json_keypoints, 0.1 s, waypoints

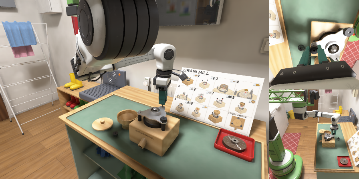R 737 95 188, 0 0 -100, -97 -24 0, 26. Camera 149 -194 516, 73 57 -38, 61 -79 -3
{"arm": {"points": [736.5, 95.1, 308.3, 758.9, 100.6, 188.4, 714.7, 89.7, 188.2]}}

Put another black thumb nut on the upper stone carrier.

{"arm": {"points": [736.9, 93.3, 300.8, 754.9, 97.8, 180.9, 720.2, 89.7, 180.7]}}
